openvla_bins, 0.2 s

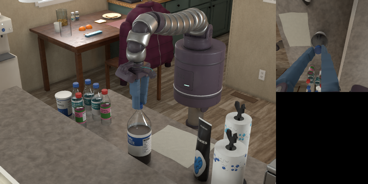R -5 60 1671, 1 89 45, -58 37 -73, 30. Camera 1105, -1 -89 -45

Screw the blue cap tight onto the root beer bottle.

126 128 129 128 154 141 1
